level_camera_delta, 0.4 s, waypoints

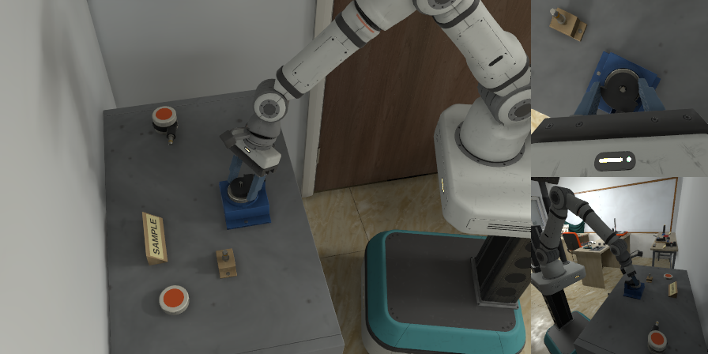R -53 1021 794, -28 93 -25, -66 0 75, 56. Base. Camera 1094, 0 78 63, 100 0 0

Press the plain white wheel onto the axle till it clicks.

R500501500500500500511
